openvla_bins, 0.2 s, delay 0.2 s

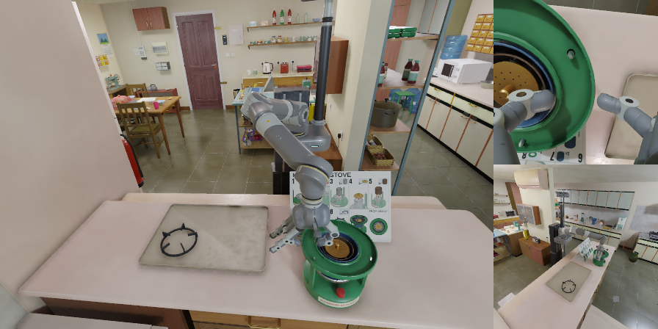R 207 263 796, 9 86 50, -99 4 11, 53, tips 0 -39 161, 30 119 162, 0 37 163, -30 119 162. Base. Camera 1761, -7 -86 -51

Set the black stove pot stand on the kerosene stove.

127 116 121 128 128 128 88 128 129 127 128 128 128 128 128 128 128 129 127 128 128 128
